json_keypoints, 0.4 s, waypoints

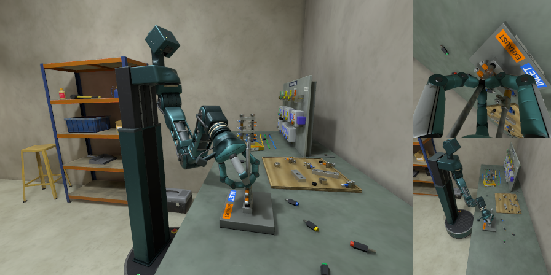R 550 -379 99, 49 -7 -87, -30 92 -25, 14, tips 0 -16 137, 13 7 135, -13 8 137. Base. Camera 636 -875 342, -37 91 -20, 93 37 -3
{"arm": {"points": [490.5, -370.3, 203.3, 554.7, -394.8, 103.4, 544.3, -363.4, 94.9], "thumb": [0.0, -15.8, 136.6], "index": [12.8, 7.4, 135.2], "middle": [-13.4, 7.8, 136.6]}, "base": [0.0, 0.0, 0.000]}

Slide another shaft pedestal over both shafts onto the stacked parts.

{"arm": {"points": [491.0, -370.3, 219.4, 557.1, -400.4, 121.1, 543.1, -358.0, 109.5], "thumb": [0.0, -21.7, 136.4], "index": [17.6, 10.8, 136.2], "middle": [-19.0, 11.1, 136.5]}}
